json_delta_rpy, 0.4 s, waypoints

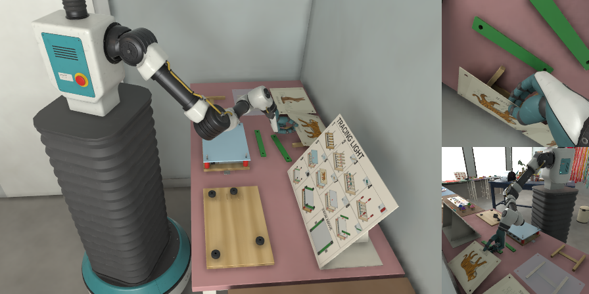R 365 -674 61, 43 -87 -26, -11 23 -97, 0, tips 15 39 123, 23 52 124, 6 51 124, -10 43 56, -22 42 51. Base. Camera -878 -749 906, 74 24 -62, 32 -95 1

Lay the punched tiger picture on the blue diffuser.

{"arm": {"position": {"x": -0.1, "y": 0.6, "z": 58.2}, "rotation": {"roll": -18.8, "pitch": -9.3, "yaw": 1.5}, "thumb": {"thumb_x": 1.0, "thumb_y": 9.3, "thumb_z": -3.3}, "index": {"index_x": -1.2, "index_y": -3.3, "index_z": -1.4}, "middle": {"middle_x": -0.2, "middle_y": -3.0, "middle_z": -2.4}, "ring": {"ring_x": -0.1, "ring_y": 0.3, "ring_z": -0.1}, "little": {"little_x": 0.4, "little_y": 0.0, "little_z": -0.1}}, "base": {"forward": 0.0, "left": 0.1, "turn_left": 0.0}}
